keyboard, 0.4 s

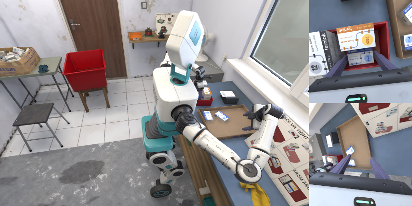R 564 730 622, 8 86 50, -21 50 -84, 78. L 408 908 1083, 15 99 0, 2 0 -100, 102. Base. Camera 955, 1 68 73, 100 -1 0

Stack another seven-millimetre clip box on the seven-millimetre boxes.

L> r7 z6
